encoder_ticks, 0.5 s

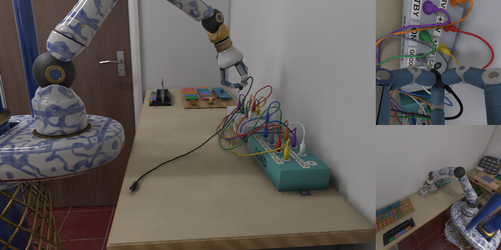R joints -19 31 3 89 -18 36 51, 641 185 1014, 45 1 -89, 85 -30 43, 9, tips 0 -13 131, 12 6 132, -11 5 132. Torso joints 539. Base. Camera 361 -862 1215, 8 95 -31, 100 -8 0
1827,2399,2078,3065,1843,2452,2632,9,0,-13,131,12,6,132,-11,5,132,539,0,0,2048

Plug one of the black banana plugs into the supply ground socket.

1855,2497,2020,3068,1727,2240,2524,0,0,-11,131,4,3,127,-2,3,126,539,0,0,2048
